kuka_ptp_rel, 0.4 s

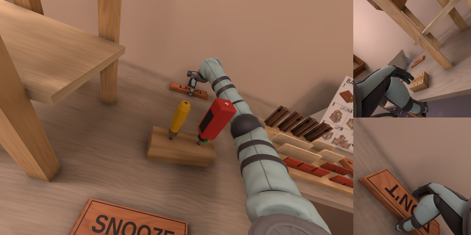R joints 77 74 -20 49 75 -82 49, 711 -615 735, -1 0 -100, 80 -61 -1, 60, tips 13 2 105, 18 75 106, 3 74 105. L joints 27 90 31 130 97 -77 58, 557 300 874, 33 -8 -94, -91 24 -34, 60, tips 13 -3 105, 18 -76 105, 3 -75 105. Torso joints 22. Base. Head -42 20. Camera 320 -62 1084, 45 -63 -64, -58 -75 32

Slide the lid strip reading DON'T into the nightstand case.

R: GRIP(53.6)
R: SET_thumb({thumb_x 0.1, thumb_y -1.1, thumb_z 0.0})
R: SET_index({index_x -0.1, index_y -7.7, index_z 0.0})
R: SET_middle({middle_x 0.0, middle_y -1.2, middle_z 0.1})
L: GRIP(60.2)
